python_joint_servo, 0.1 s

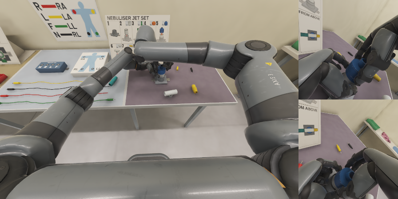R joints 85 39 -79 93 68 -113 139, 610 -99 97, -1 -2 -100, 32 -95 1, 49, tips 17 12 124, 26 77 125, 6 77 125, -14 43 57. L joints 58 22 -42 57 121 -61 0, 617 -95 55, -60 -70 -38, -76 65 -1, 22, tips 17 -19 124, 26 -70 125, 6 -45 63, -13 -42 57. Torso joints 521. Base. Camera 121 -3 484, 57 -2 -82, -4 -100 0
right.servo_j([1.486, 0.674, -1.386, 1.626, 1.189, -1.968, 2.422])
right.gripper.move(0.049)
right.move_thumb(0.017, 0.012, 0.124)
right.move_index(0.026, 0.077, 0.125)
right.move_middle(0.006, 0.077, 0.125)
right.move_ring(-0.014, 0.043, 0.057)
left.servo_j([1.015, 0.391, -0.730, 0.998, 2.107, -1.061, 0.003])
left.gripper.move(0.022)
left.move_thumb(0.017, -0.019, 0.124)
left.move_index(0.026, -0.070, 0.125)
left.move_middle(0.006, -0.045, 0.063)
left.move_ring(-0.013, -0.042, 0.057)
torso.move(0.521)
base.move(0.000, 0.000, 0.000)

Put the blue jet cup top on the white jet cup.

right.servo_j([1.539, 0.711, -1.448, 1.670, 1.208, -1.894, 2.369])
right.gripper.move(0.058)
right.move_thumb(0.016, 0.009, 0.124)
right.move_index(0.027, 0.082, 0.125)
right.move_middle(0.006, 0.083, 0.125)
right.move_ring(-0.014, 0.042, 0.061)
left.servo_j([1.014, 0.393, -0.728, 0.996, 2.108, -1.063, 0.000])
left.gripper.move(0.006)
left.move_thumb(0.020, -0.046, 0.116)
left.move_index(0.024, -0.043, 0.115)
left.move_ring(-0.013, -0.041, 0.058)
torso.move(0.518)
